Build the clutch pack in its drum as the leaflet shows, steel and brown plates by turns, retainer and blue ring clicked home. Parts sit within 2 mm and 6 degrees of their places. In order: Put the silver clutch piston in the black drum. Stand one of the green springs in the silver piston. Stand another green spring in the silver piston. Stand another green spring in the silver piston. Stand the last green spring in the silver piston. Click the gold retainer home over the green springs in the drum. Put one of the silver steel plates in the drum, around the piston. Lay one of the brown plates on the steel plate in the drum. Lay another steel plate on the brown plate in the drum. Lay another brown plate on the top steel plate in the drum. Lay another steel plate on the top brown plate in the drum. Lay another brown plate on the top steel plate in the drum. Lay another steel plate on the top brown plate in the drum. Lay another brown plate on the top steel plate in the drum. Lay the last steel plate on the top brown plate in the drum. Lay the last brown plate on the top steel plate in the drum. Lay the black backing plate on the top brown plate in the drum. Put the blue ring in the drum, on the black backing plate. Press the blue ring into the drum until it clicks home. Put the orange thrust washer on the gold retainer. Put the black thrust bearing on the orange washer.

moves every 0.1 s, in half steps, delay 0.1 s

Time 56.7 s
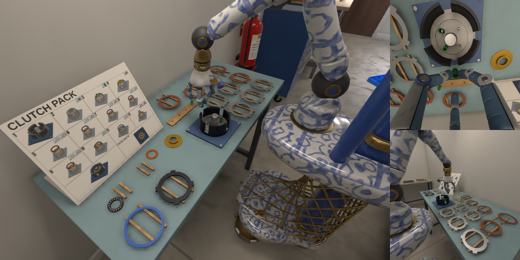C544 R507622419500600500407500463039t500487646i512507646m452528647e577519414

R512506473500462500500
R512508473500462500500
R510510477500460500500
R510512479500460500500
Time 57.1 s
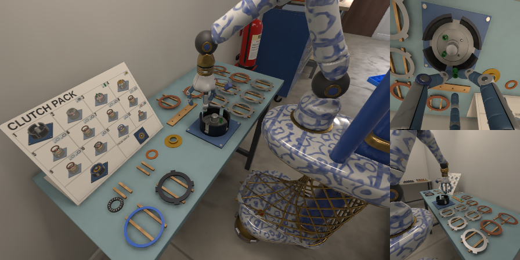C544 R510624413500600500422500438039t500487646i512507646m452528647e578518414

R508512481500462500500
R507512485500462500500
R505514490500460500500
R503514492500460500500
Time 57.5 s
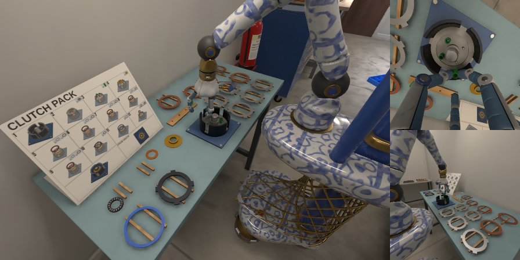C544 R511627410500600500443500418039t500487646i512507646m452528647e578518414

R501512494500462500500
R502512498500470500500
R502510500500480500500
R502506500500490500500
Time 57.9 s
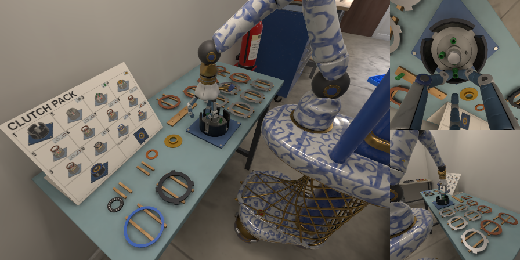C544 R511629409500600500463500407039t500487646i512507646m452528647e577519416

hold
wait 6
R502502502
R504506502
R502508500
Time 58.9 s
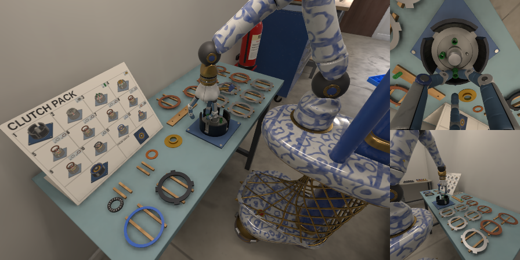C544 R512630410500600500464500407039t500487646i512507646m452528647e576519416

R500510500
R500510500
R500510500
R500512500
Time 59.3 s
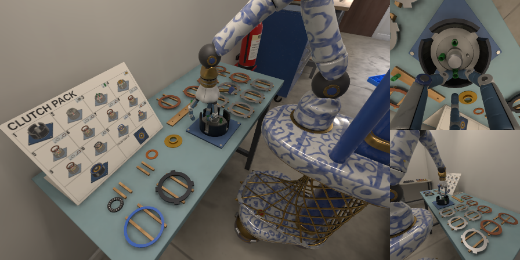C544 R512632410500600500464500407039t500487646i512507646m452528647e575520416

R500512500
R500510500
R502510500
R502512500
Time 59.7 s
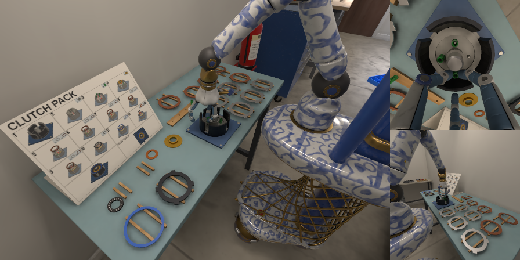C544 R512635410500600500464500407039t500487646i512507646m452528647e574520416

R500512500
R500510500
R500510500e493502495
R500510500e493504495
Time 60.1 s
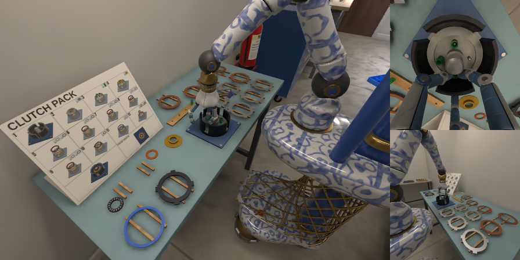C544 R512637409500600500464500407039t500487646i512507646m452528647e572521416

R500508500e496504498
R500498500
hold
hold
